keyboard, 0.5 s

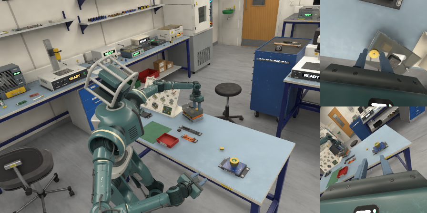R 99 870 784, 64 31 71, 63 32 -71, 36. L 193 980 1621, 0 100 0, -70 0 71, 36. Base. Camera 1883, -6 50 87, 99 12 0

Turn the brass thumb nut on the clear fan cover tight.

L> f2 x7
